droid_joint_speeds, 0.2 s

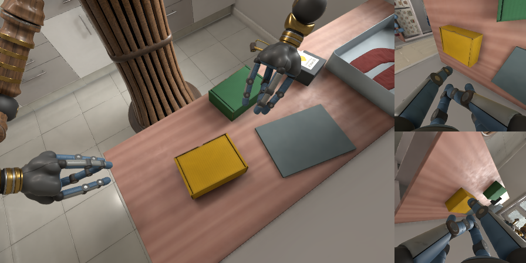R joints 63 55 -61 97 95 -102 -62, 655 -309 996, -2 67 -75, -2 74 67, 0, tips 0 26 161, 32 5 190, -1 35 190, -32 3 190. L joints 74 78 -89 116 98 -53 0, 677 228 1027, 34 -64 -69, -67 35 -65, 0, tips 0 -26 162, 33 -5 190, -1 -39 191, -33 -4 190. Torso joints 303. Base. Camera 960 -72 1575, -44 14 -89, 43 90 -8

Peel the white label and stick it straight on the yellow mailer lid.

[0.00, 0.00, 0.00, 0.00, 0.00, 0.00, 0.00, 1.00, 0.000, 0.000, 0.000, 0.000, 0.000, 0.000, 0.000, 0.000, 0.000, 0.000, 0.000, 0.000, 0.00, 0.00, 0.00, 0.00, 0.00, 0.00, 0.00, 0.48, 0.000, 0.374, 0.113, 0.229, 0.020, -0.018, 0.005, -0.242, -0.028, -0.215, 0.015, -0.014, 0.000, 0.000, 0.000, 0.00]
